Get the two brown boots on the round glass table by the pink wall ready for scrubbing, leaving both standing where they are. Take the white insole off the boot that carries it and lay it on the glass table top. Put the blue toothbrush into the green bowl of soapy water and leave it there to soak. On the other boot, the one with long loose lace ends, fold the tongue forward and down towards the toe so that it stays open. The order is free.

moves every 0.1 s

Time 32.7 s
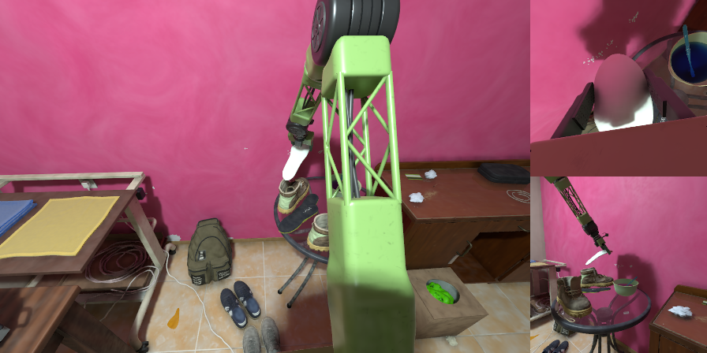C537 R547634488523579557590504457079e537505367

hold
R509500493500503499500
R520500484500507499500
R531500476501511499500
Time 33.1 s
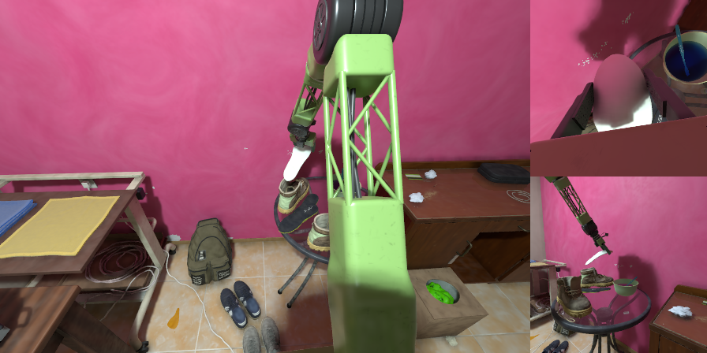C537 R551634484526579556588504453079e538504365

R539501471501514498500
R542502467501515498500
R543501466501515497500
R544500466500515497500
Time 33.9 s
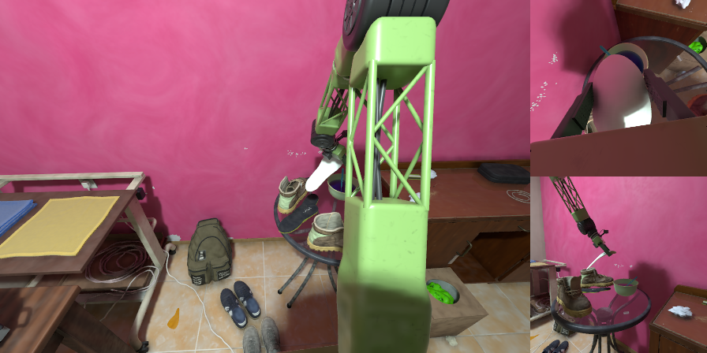C537 R588635455553575540559501420079e549498357

R543501465501516497500
R543501465500516498500
R542502465500515498500
R541507465500515497500
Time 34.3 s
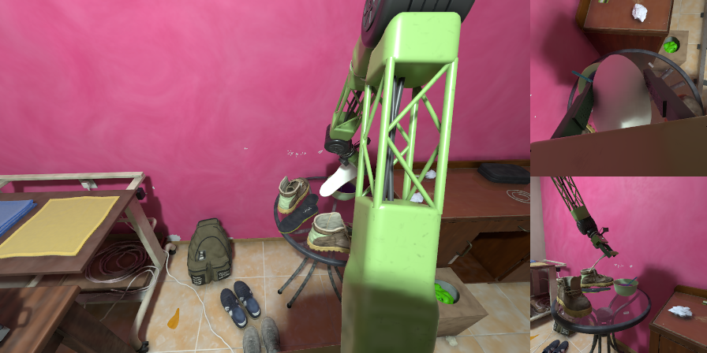C537 R606635440563573527540501408079e556497354

R537515468500514497500
R526530478500510498500
R515543487500506499500
R506550496
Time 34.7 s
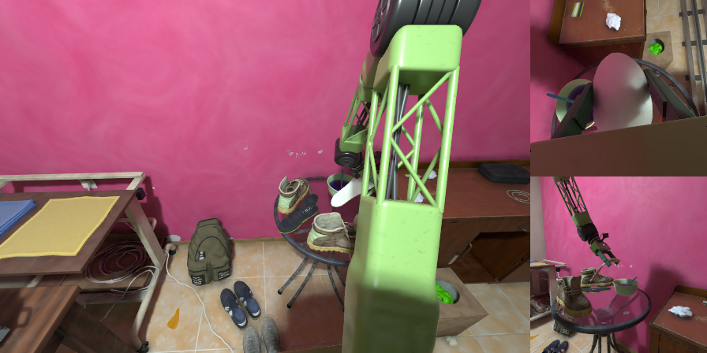C537 R618647430569571518525500403079e563503361

R502551499
R501549500
R502546500
R504540501
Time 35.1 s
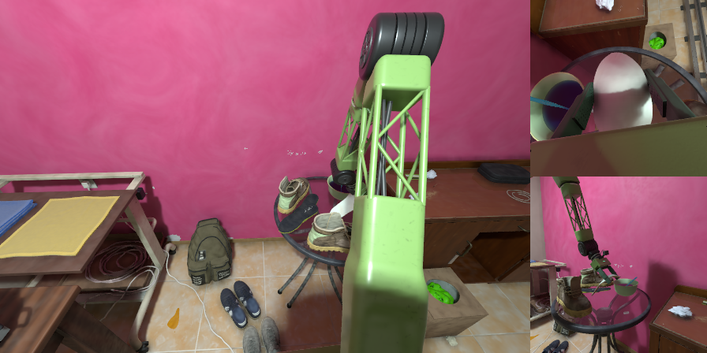C537 R619666429569570517524500403079e567516377

R506536502
R508533502
R509532502
R507530502
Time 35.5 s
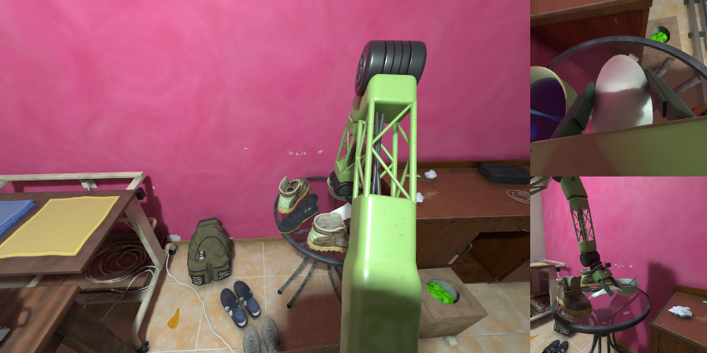C537 R622684430569571517524500403079e572528388

R505527501
R504525501
R504522501
R502518501
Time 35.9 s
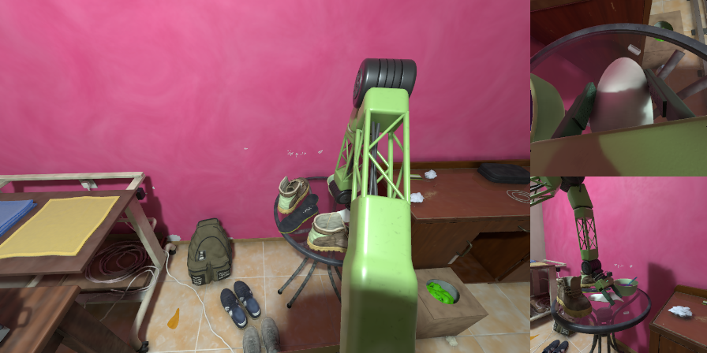C537 R624695431569571517524500403079e575538395

R500513500500500500517
R500507500
R500502500
hold
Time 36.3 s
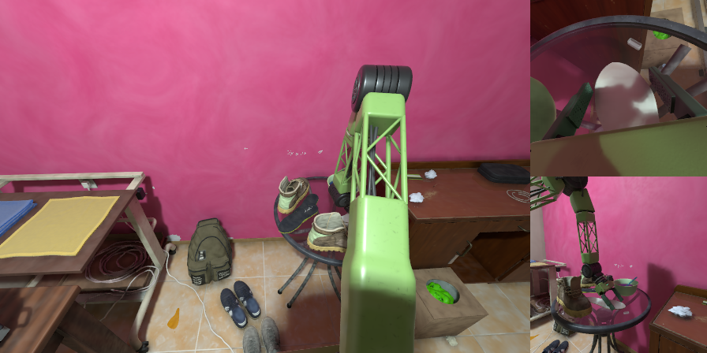C537 R624699431569571517524500403096e575541397

hold
hold
R500488500
R500475500
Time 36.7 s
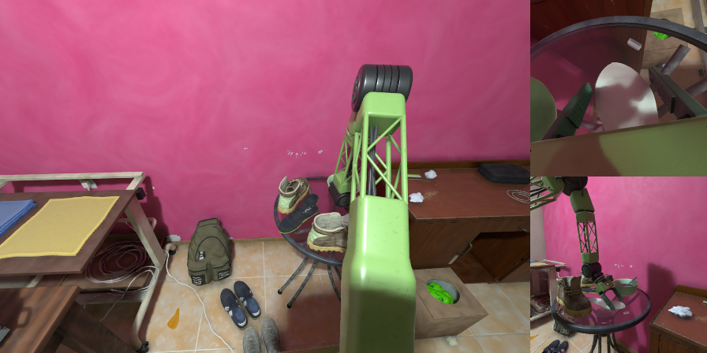C537 R624697430569571517524500403096e575539396

R500464500
R500460500
R500451499
R499444498500500500503
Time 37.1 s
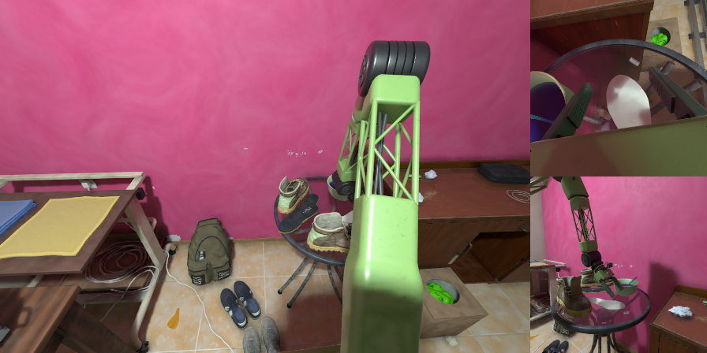C537 R624679431569571517525500403096e572525384

R498443495
R497444491500500500506
R495447489
R494452488
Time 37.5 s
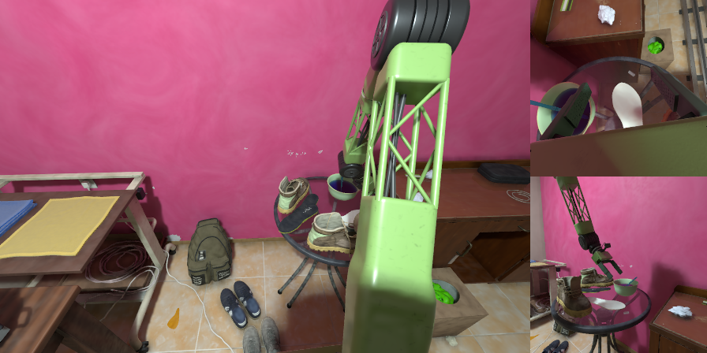C537 R623654427569571517525500403102e567507366

R496464489
R498476492
R499488497
hold
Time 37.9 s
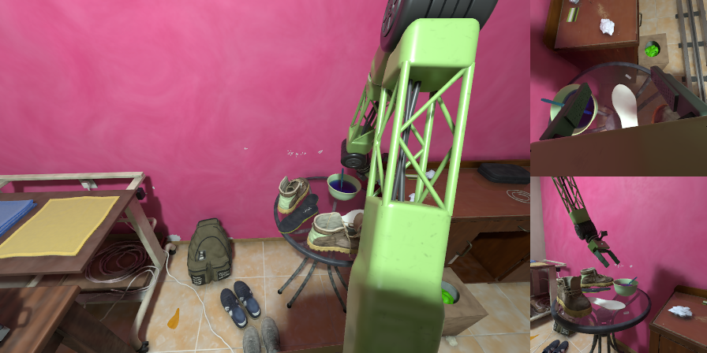C537 R622643424569571517525500403102e565499355

hold
hold
hold
hold
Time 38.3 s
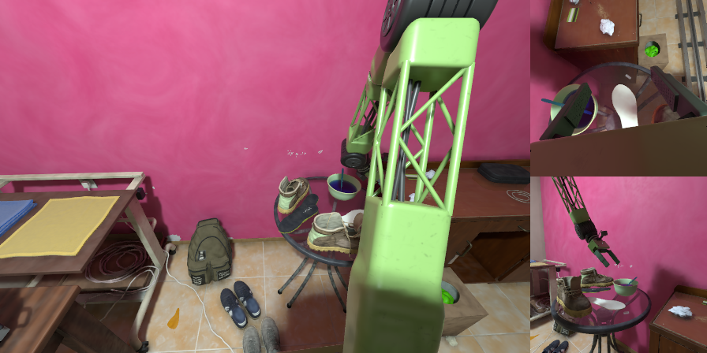C537 R622643424569571517525500403102e565499355

hold
hold
hold
hold
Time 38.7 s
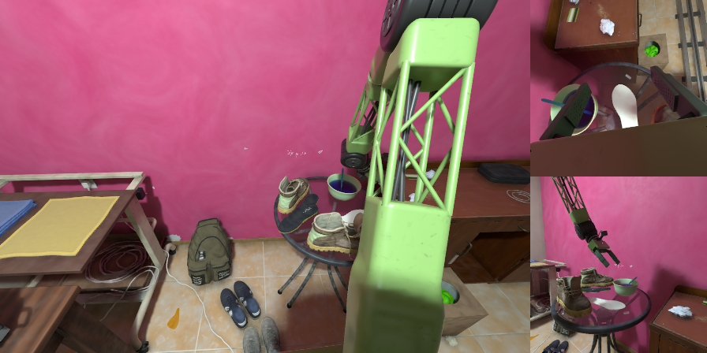C537 R622643424569571517525500403102e565499355

done
